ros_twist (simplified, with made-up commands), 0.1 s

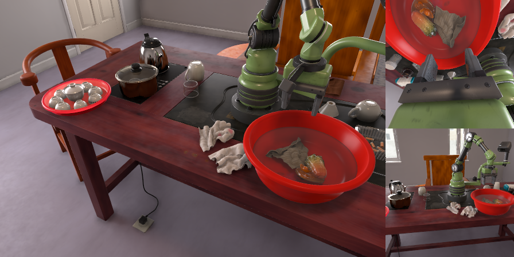R 173 227 201, 0 1 -100, 23 -97 -1, 60. Camera 784 471 593, -56 -57 -60, -69 72 -4

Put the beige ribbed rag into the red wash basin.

finished: true
